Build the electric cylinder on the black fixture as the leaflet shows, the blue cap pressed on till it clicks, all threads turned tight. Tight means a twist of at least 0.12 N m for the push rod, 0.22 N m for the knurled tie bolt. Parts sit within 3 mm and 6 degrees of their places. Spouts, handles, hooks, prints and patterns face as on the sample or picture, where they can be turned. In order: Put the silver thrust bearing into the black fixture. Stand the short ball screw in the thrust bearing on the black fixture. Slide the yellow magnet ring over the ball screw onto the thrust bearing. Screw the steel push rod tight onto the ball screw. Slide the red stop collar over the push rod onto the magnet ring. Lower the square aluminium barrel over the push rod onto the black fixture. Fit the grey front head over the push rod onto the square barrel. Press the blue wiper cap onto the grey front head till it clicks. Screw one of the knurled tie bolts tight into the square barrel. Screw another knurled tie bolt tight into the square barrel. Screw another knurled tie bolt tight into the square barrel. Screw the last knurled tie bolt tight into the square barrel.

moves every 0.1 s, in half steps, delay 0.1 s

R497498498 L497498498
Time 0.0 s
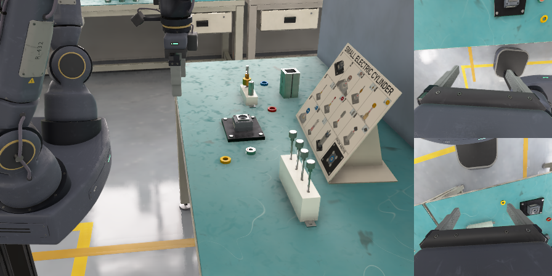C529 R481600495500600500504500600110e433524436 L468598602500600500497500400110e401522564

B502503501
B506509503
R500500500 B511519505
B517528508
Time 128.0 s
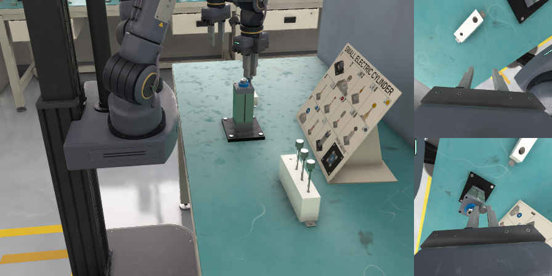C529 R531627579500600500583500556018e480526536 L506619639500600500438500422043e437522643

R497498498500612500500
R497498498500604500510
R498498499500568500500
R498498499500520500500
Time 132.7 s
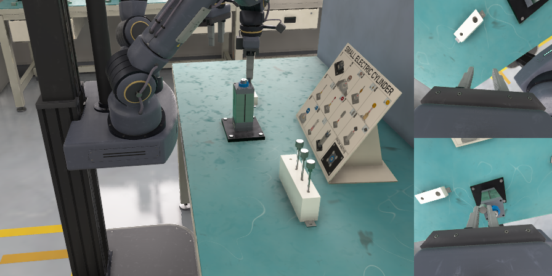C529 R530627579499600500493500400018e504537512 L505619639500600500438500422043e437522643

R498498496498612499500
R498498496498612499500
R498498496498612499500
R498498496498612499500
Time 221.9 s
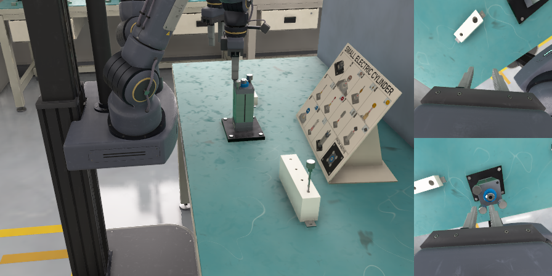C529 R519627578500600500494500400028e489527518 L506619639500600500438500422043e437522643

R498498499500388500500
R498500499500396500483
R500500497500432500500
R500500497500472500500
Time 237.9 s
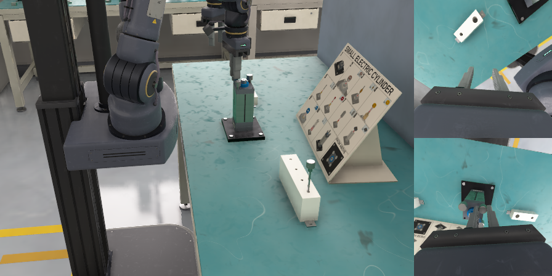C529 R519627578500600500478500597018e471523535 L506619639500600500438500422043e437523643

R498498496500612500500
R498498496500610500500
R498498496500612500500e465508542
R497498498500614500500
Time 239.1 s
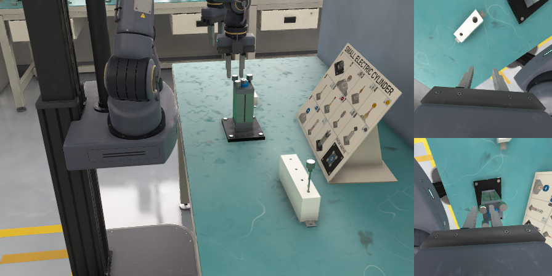C529 R519627578500600500599500515028e457527552 L506619639500600500438500422043e437522643

R498496496500386500500
R498496496500388500500e526490464
R497498498500390500500
R498500499500390500500
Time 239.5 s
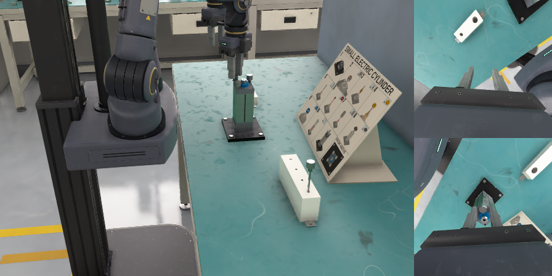C529 R519627578500600500563500578028e464524544 L506619639500600500438500422043e437522643

R500500497500386500500
R498498496500388500500
R497498498500390500500
R497498498500386500500
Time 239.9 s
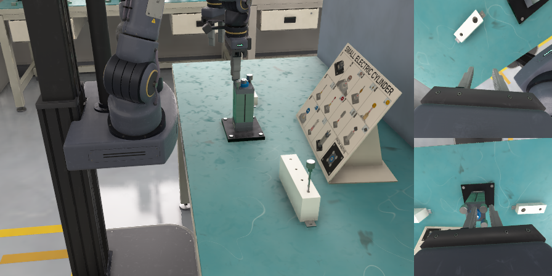C529 R519627578500600500485500599028e470523536 L506619639500600500438500422043e437523643

R498498499500386500500
R498500499500390500500
R498500499500388500500e522502479
R498498499500390500500
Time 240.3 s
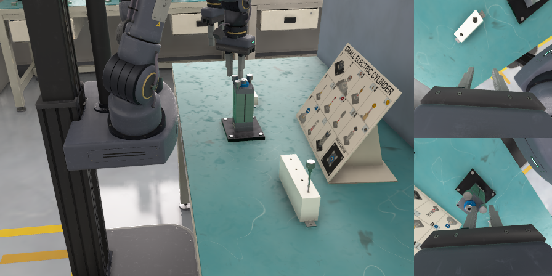C529 R519627578500600500412500547028e476523529 L506619639500600500438500422043e437523643

R498498499500386500500
R500500497500390500500
R498500496500388500500
R497498498500388500500
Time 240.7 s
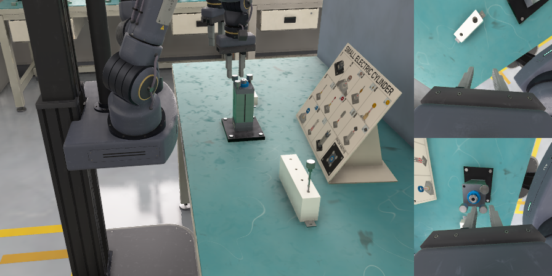C529 R519627578500600500403500475028e482524525 L506619639500600500438500422043e437522643

R498498499500386500500
R498498499500386500500e519508484
R498500499500388500500
R498498499500388500500
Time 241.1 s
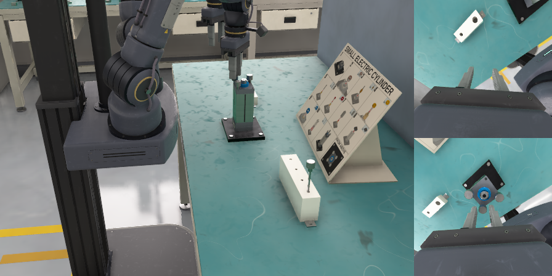C529 R519627578500600500463500407028e487526520 L506619639500600500438500422043e437522643

R498498499500396500484
R498500499500434500500
R497500498500474500500
hold
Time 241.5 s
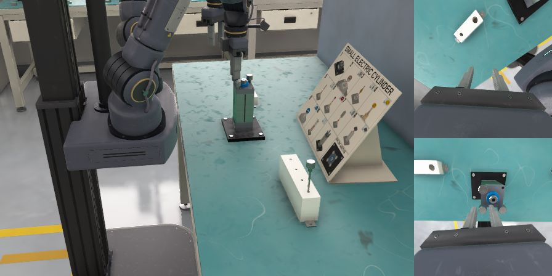C529 R519627578500600500523500403025e491528517 L506619639500600500438500422043e437522643

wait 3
R498498496500500500490
hold
hold
R498498496500544500500
R498498496500588500500
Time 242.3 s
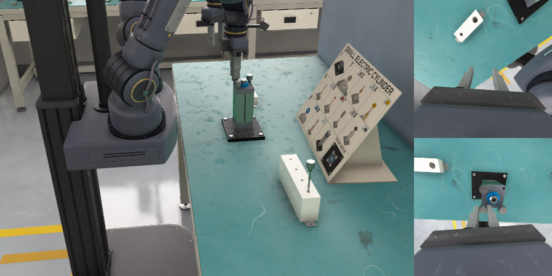C529 R519627578500600500521500402018e491528517 L506619639500600500438500422043e437522643

R498498496500604500500
R497498498500608500500
R497498498500608500500e474488523
R497498498500608500500
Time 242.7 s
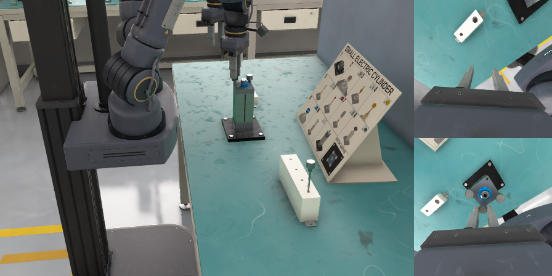C529 R519627578500600500448500415018e487526520 L506619639500600500438500422043e437522643

R497498498500606500500
R498498499501608498500
R498498499501606498500
R500498497501606498500
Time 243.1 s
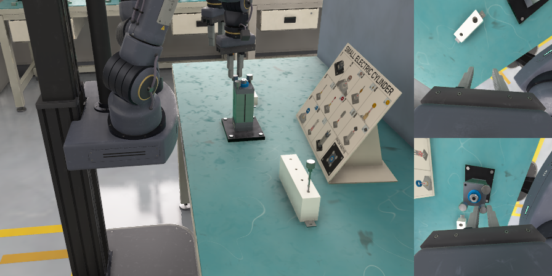C529 R519627578500600500403500477018e482524524 L506619639500600500438500422043e437522643

R500498497501604498500
R500498497501606498500e470496528
R500498497500604500500
R500498497500606500500
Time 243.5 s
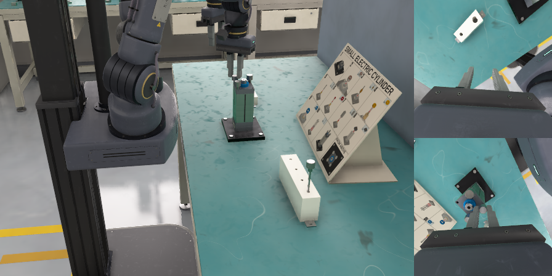C529 R519627578500600500414500551018e477523529 L506619639500600500438500422043e437522643

R500498497500606500500
R500498497498606499500
R500498497498604499500
R500498497498606499500
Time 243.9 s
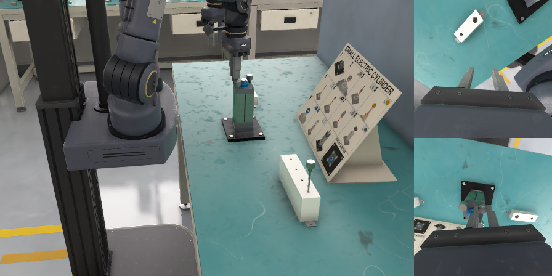C529 R519627578500600500475500597018e472523534 L506619639500600500438500422043e437523643

R500498497498606499500
R500498497498604499500e468506538
R500498497498586499500
R500498497500572500500
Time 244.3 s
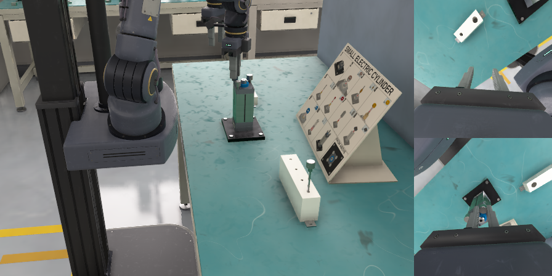C529 R519627578500600500548500588018e466524541 L506619639500600500438500422043e437523643

R500498497500564500500
R500498497498562499500
R500498497498566499500
R500498497500560500500
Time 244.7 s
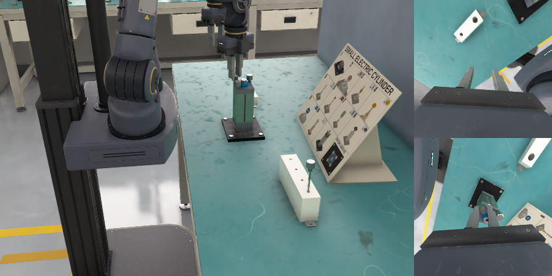C529 R519627578500600500582500557018e462525546 L506619639500600500438500422043e437523643

R500498497500540500500
hold
R498498499501508498500
hold
